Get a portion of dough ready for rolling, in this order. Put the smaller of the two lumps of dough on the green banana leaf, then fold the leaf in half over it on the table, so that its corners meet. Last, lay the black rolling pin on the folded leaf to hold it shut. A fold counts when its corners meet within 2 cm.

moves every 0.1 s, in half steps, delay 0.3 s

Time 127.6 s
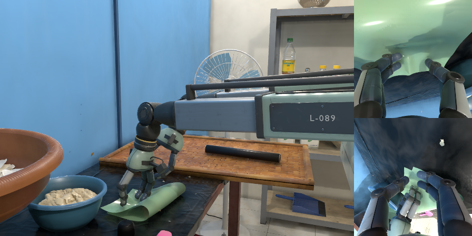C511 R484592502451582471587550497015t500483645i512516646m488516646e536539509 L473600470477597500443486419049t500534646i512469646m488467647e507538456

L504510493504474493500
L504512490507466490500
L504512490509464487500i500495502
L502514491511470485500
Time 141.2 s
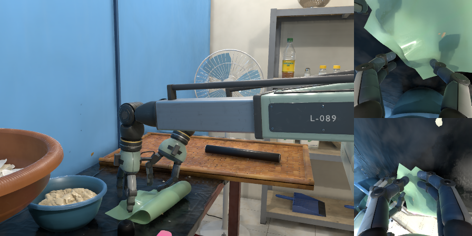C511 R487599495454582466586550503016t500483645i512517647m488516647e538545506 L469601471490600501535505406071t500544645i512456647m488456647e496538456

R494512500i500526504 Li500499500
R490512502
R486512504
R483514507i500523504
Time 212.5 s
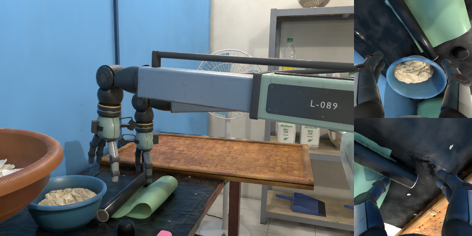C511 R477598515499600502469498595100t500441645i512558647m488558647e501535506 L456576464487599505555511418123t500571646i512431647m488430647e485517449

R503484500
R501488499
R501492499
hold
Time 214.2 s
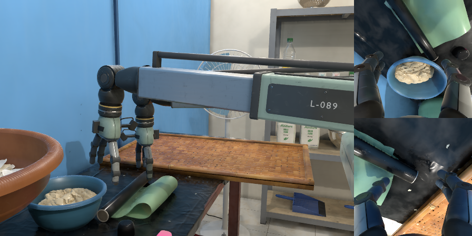C511 R477594515500600502469498595099t500441645i512558647m488558647e502532506 L457577466487599505553511416123t500571646i512431647m488430647e486517450

L534546552490536496500
L527560545490536496500
L518568537490532496500
L511562523493520499500
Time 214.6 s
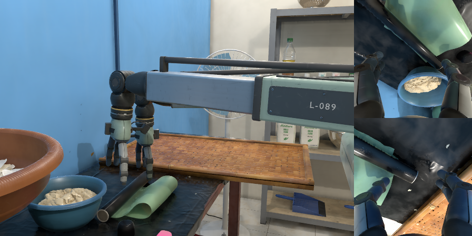C511 R477594515500600502469498595099t500441645i512558647m488558647e502532506 L463581475490600501536504407123t500571646i512431647m488430647e490520460

R501500499 L505548512496510499500
R501506499 L504536504
R500516500 L501526501
R500522500 L501522499
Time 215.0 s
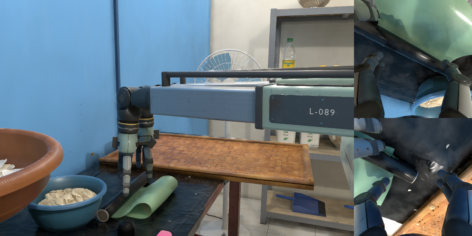C511 R477594515500600502469498595099t500441645i512558647m488558647e502532506 L466593481492600496519498402123t500571646i512431647m488430647e492530468

R500524500 L501520499497500500500
R501522499 L501518499
R501518499 L501514499
R501512499 L501508499
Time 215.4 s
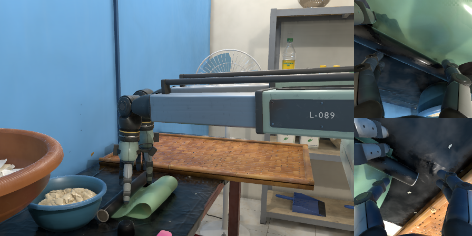C511 R477597515500600502469498595099t500441645i512558647m488558647e501534506 L467599482492600496519498402123t500571646i512431647m488430647e492535469

R500508500 L501504499
R500504500
L501504499500498500500t500501500i500499500m500499500
R500500497
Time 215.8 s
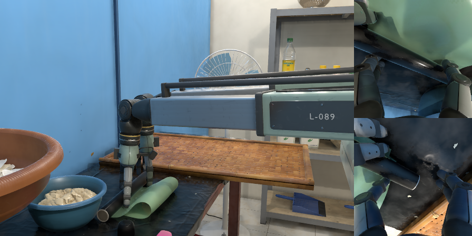C511 R477601515500600502469498595099t500441645i512558647m488558647e502537506 L467601481492600495518497402123t500571646i512430647m488430647e492538470

R501500496 L503502497499496499500i500499500
R503500494 L504502498i500499500
R503500494 L504502498497496500500t500502500i500497500m500498500
Rt500499500 L504502498i500497500
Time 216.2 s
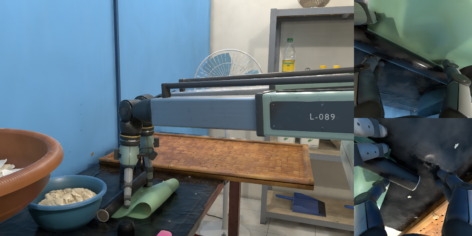C511 R477601515500600502469498595099t500441645i512558647m488558647e501538506 L467601481492600496519497402125t500572645i512430646m488429647e492538469

L503502497499496501500t500502500
R500500497 Li500498500
L501502499499498499500
Rt500498500
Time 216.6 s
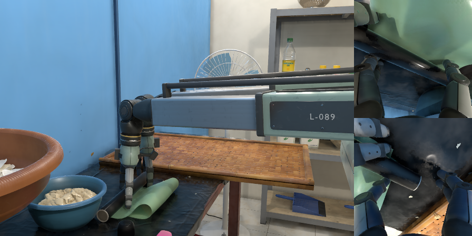C511 R478601514500600502469498595099t500442645i512558647m488558647e502538505 L468601481492600495521497402126t500573645i512427646m488427647e492538469

hold
Li500501501
hold
hold
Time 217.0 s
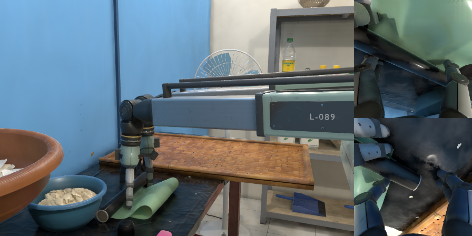C511 R478601514500600502469498595099t500441645i512558647m488558647e502538505 L468601481492600495522497403126t500574645i512426646m488427647e493538469

hold
Li500502500
hold
hold
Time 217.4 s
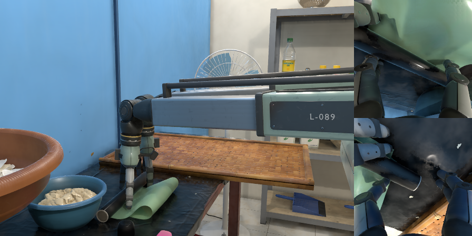C511 R478601514500600502469498595099t500441645i512558647m488558647e502538505 L468601481492600495522497403126t500574645i512426647m488427647e493538469

hold
Li500502501
hold
Li500503501
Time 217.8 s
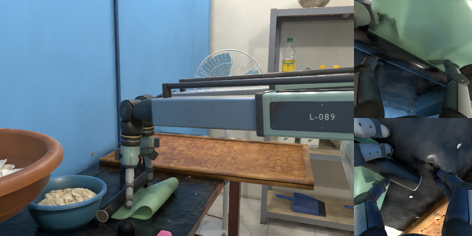C511 R478601514500600502469498595100t500441645i512558647m488558647e502538505 L468601481492600495522497403126t500574645i512426646m488427647e493538469

hold
L499502499500500497500
L499504499503500497500
hold
L501504499i500503501
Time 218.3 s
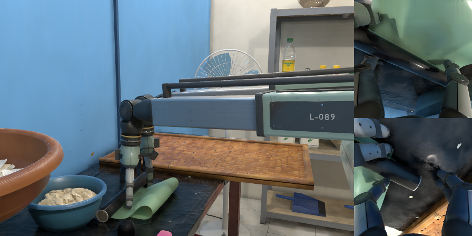C511 R478601514500600502469498595100t500441645i512558647m488558647e502538505 L468601481492600495522497403126t500574645i512426646m488427647e493538469

L501502499499498499500i500503502
R501500501 L501502499499496499500
L504502498
R503500503 L504502498499494501500
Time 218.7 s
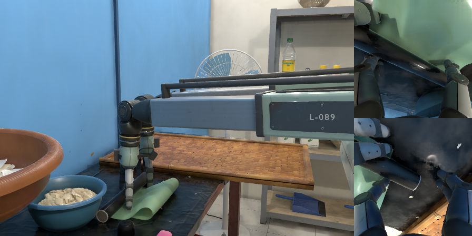C511 R478601514500600502469498595100t500441645i512558647m488558647e502538505 L468601481493600497522499403126t500574645i512427646m488427647e492538468

hold
L503502500497494500500
R501500501 Lt500499500
Rt500500501
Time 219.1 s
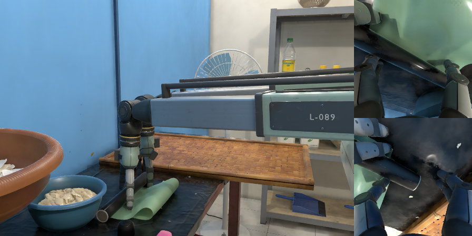C511 R478601514500600502469498595100t500440645i512558647m488558647e502538505 L468601481493600497524499403126t500574645i512426647m488427647e492538468

L501504499i500504501
hold
hold
Rt500501500 L501504499500498500500i500504501
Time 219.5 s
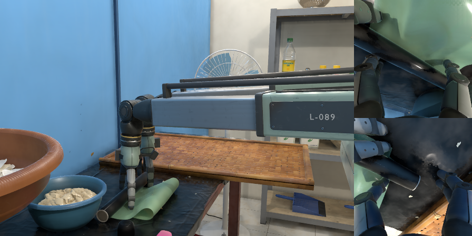C511 R478601514500600502469498595101t500440646i512558647m488558647e502538506 L468601481493600497527498404126t500574645i512427647m488427647e493538468

R501500501 Lt500500501
R500500503 L501504499500496500500
Rt500502500 L503502500499496499500
R499500504 L503502500499494499500
Rt500502500
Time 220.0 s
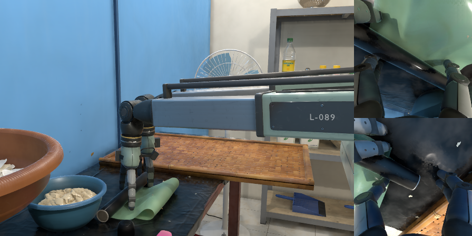C511 R478601515500600502469498595101t500440646i512558647m488558647e502538506 L469602481493600497527499404126t500574646i512427646m488427647e493538467

Rt500502500 L503504500500494500500
R499500501 L503504500
Rt500503500 Lt500499500
hold
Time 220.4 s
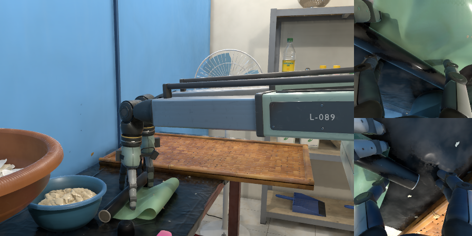C511 R478601515500600502469498595101t500440646i512558647m488558647e502538506 L469602481494600497530499405126t500574646i512428646m488427647e493538468

Lt500499499
Rt500502500
hold
hold
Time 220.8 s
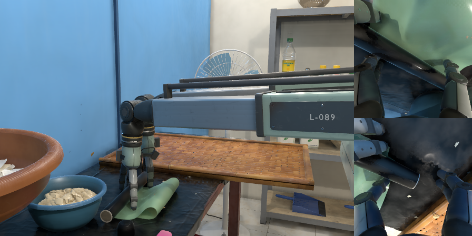C511 R478601515500600502469498595099t500441645i512558647m488558647e502538506 L469602481493600497531499405126t500574646i512428646m488427647e493538468

L500504500499500501500t500499501i500502501
Rt500501500 L501504499499500504500
R501500501 L503504500
R503500500
R506500500 L503506500499504501500
R507500498 L503506500500506500500
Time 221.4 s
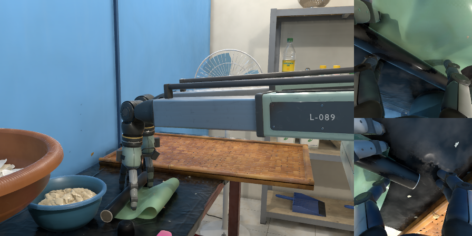C511 R478601515500600502469498595099t500441645i512558647m488558647e502538506 L469602481492600498531500405126t500574645i512428647m488427647e494538467

R507500498 L506506500500506500500
R508500497 L504506501500506500500
R508500497t500500501 L504504501500508500500
R508500497 L504504501
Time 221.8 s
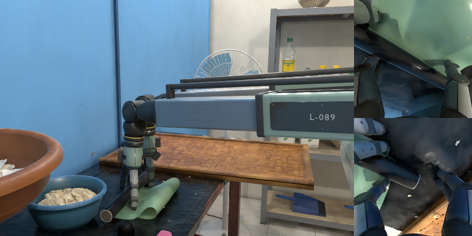C511 R479601515499600502469498595099t500441645i512558647m488558647e503538506 L470602481491600497530500405126t500574645i512427647m488427647e495538468

L503506500500504500500t500498501
L503506500
L501506499499502499500
hold
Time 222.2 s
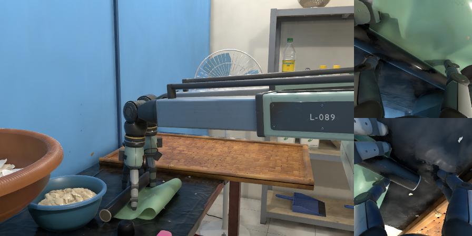C511 R480601515499600502469498595099t500441646i512558647m488558647e504538506 L470602481491600498526500403126t500574645i512428647m488427647e496538468

Li500502501
hold
hold
R501500499 L501506499500502500500i500502501
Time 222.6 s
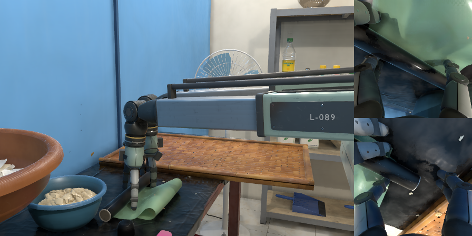C511 R480601515500600502469498595099t500441646i512558647m488558647e504538506 L471602481491600498525500403126t500574645i512427647m488427647e496538468

R503500500 L503506500
R504500498 L503506500500504500500
R505502497t500500499 L504506501500506500500
R507502498 L506506500500508500500
R508500497 L506506500500508500500
R507500498 L506506500500508500500
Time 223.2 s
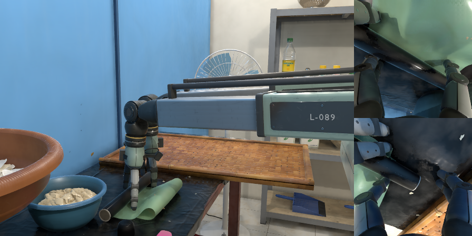C511 R481601515500600502469498595099t500441646i512558647m488558647e505538506 L471602481491600498523500403126t500574646i512427647m488427647e496538468

R508500497 L506506500500508500500
R508500497 L506506500500508500500
R508500497t500500501 L506506500500508500500
R507500498 L506506500500508500500
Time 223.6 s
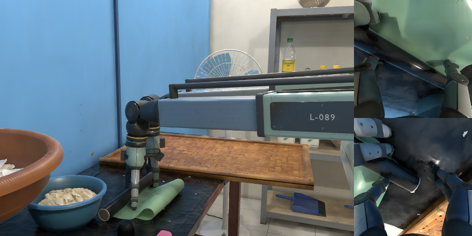C511 R482601514500600502469498595100t500441645i512558647m488558647e506538505 L472602481491600498519500402126t500574645i512427647m488427647e497538467

R505500497 L506506500500508500500
R505500497t500501501
L503506500500504500500
Lt500498501
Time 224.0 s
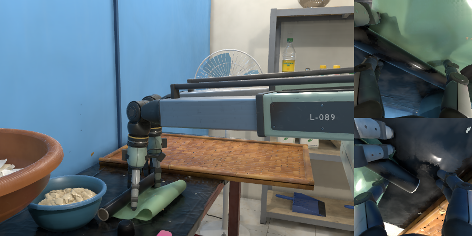C511 R484601514500600502469498595100t500440645i512558647m488558647e508538505 L473602482491600499514500401126t500574645i512427647m488427647e498538467

Rt500501500
hold
hold
hold
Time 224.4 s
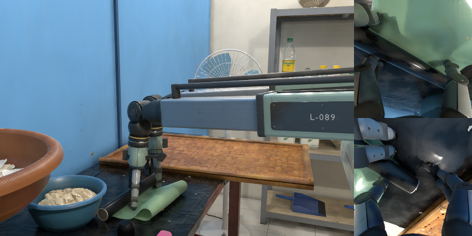C511 R485601513500600502469498595100t500441646i512558647m488558647e508538504 L473602482490600499512500401126t500574646i512427647m488427647e498538467

R497500500
R496500502
Rt500501500
R496500502
R494500500
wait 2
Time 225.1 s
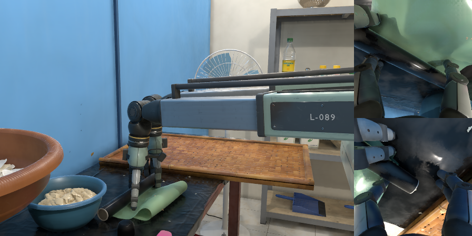C511 R484601513500600502469498595100t500441646i512558647m488558647e508538505 L473602482490600499512500401126t500574646i512427647m488427647e498538467

hold
hold
L501504499501502499500
L501502499506502500500i500503501
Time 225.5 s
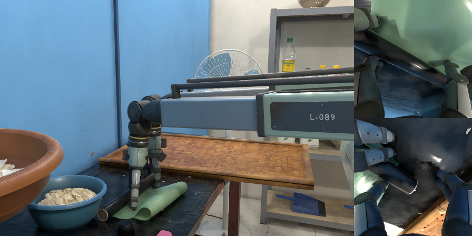C511 R484601513500600502469498595100t500441646i512558647m488558647e507538505 L473602482490600499512500401126t500574646i512427647m488427647e498538467

L500500497507500501500
L500498497510496501500i500502501
L497498497510494501500i500499500
R500496500t500501499 L497498497510494501500i500498499
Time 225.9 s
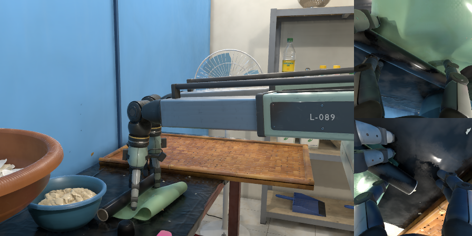C511 R483601513500600502469498595099t500441646i512558647m488558647e507538505 L473601482490600500512501401126t500574646i512428647m488427647e498538467

R500494500 L494498497510492501500
R500492500 L496498496510492501500
R501492499t500499500 L497498497
R501490499t500499501 L499500499507498501500
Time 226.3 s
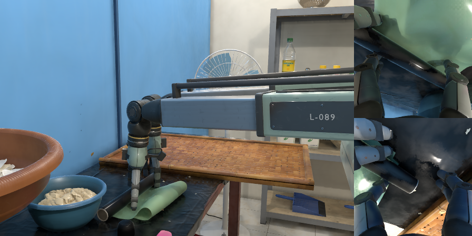C511 R483601514500600502469498595099t500442645i512558647m488558647e507538505 L472601481490599504515506401126t500574646i512428647m488427647e499537464

R501490499 L500500500
R500490500 L500500500507500501500
R500488500
R500486500
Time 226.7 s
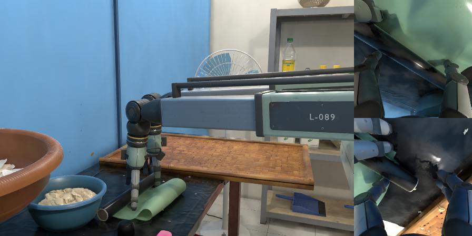C511 R484600513500600502469498595099t500441645i512558647m488558647e508537504 L472600481489599507518509402126t500574646i512427647m488427647e499537462

R500482500 L500500500
R500482500 L500498500
R500480500 L500496500t500497500
R501482499 L500494500
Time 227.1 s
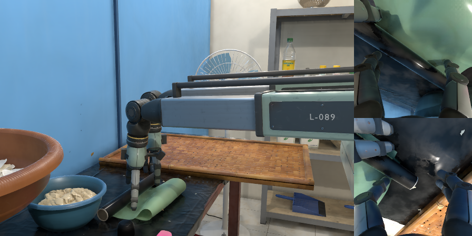C511 R484598513499600502469498595099t500441646i512558647m488558647e508535504 L472600481489599509518511402126t500575645i512427647m488427647e499537461

R501486499 L500492500500500500500
L501492499
R500496500 L500492500t500501500
L500490500t500502500
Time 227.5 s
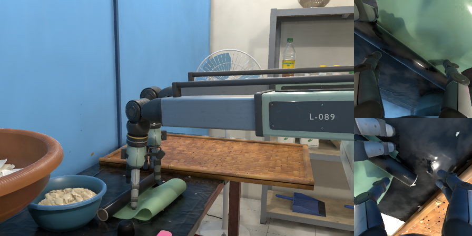C511 R484595513500600502469498595099t500441646i512558647m488558647e508532504 L472599481489599510518512402126t500572646i512427647m488427647e499536461

L499488499
L499486499500498500500
L499486499
L497482500500498500500
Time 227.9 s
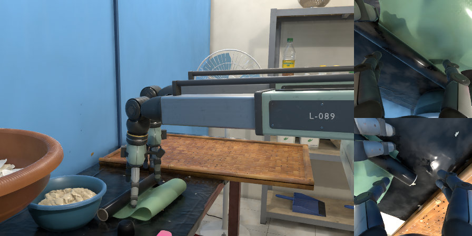C511 R484594513500600502469498595099t500441646i512558647m488558647e508532504 L472598481489599509518511402126t500573645i512427647m488427647e499535461

L496466496496494502500
L491448492492488500500
L480432480494478500500
L470426468500470500500
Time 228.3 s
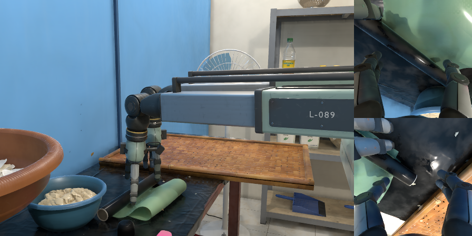C511 R484594513500600502469498595099t500441646i512558647m488558647e508531504 L471595481489599509519511402126t500574645i512427647m488427647e499533461

L458434451503464500500
L449446443504464498500
L443460438504464498500
L443472438506466500500
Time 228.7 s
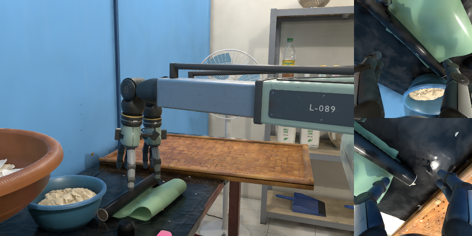C511 R484594513500600502469498595099t500441646i512558647m488558647e508532504 L467583477488599505533509406126t500574645i512427647m488427647e496524460

L459484455503476500500
hold
hold
hold
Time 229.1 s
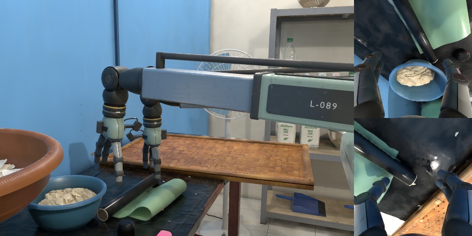C511 R484594513500600502469498595099t500441646i512558647m488558647e508532504 L457577466487599505553511416126t500574645i512427647m488427647e488517452

R501476501 L508484497
R503452503 L515470495
R506424505 L525452490
R513410506 L533446487
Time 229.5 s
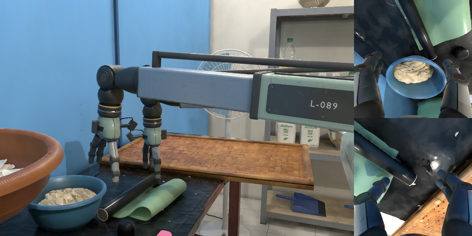C511 R484594513500600502469498595099t500441646i512558647m488558647e508532504 L456576464487599505555511417126t500574645i512427647m488427647e486517449

R532402510 L546442479
R556402513 L555446471
R576406517 L562452467
R583412518 L562460464
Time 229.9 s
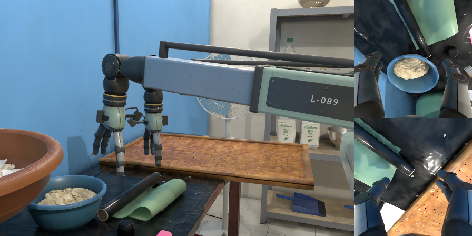C511 R485580515499600502469498595099t500441646i512558647m488558647e509522505 L461568462487599505555511417126t500574645i512427647m488427647e489511448

R575426516 L555468469
R560440511 L544476475
R536464508 L525484484
R516482503 L511492494
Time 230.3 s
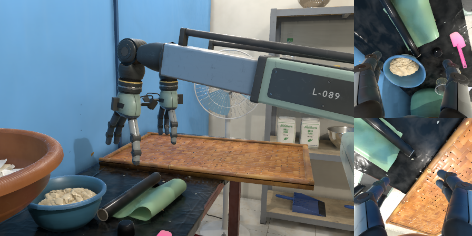C511 R498564518499600502469498595099t500441646i512558647m488558647e520508507 L471560457487599505555511417126t500574645i512427647m488427647e500504442

hold
hold
hold
hold
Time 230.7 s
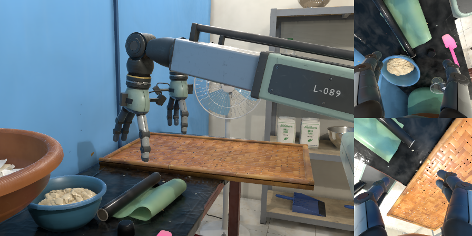C511 R504558519499600502469498595099t500441646i512558647m488558647e528501508 L476557454487599505555511417126t500574645i512427647m488427647e505501439

hold
hold
hold
hold
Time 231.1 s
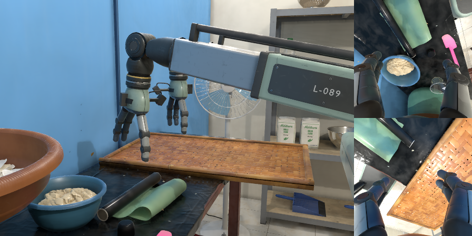C511 R504558519499600502469498595099t500441646i512558647m488558647e527501508 L476557454487599505555511417126t500574645i512427647m488427647e505501439

hold
hold
hold
hold
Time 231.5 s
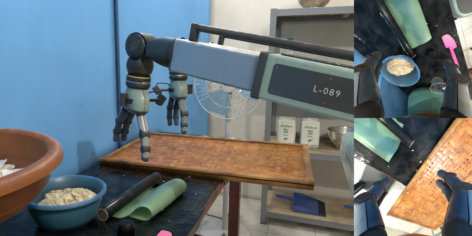C511 R504558519500600502469498595099t500441646i512558647m488558647e527501508 L476557454487599505555511417126t500574645i512427647m488427647e505501439

done
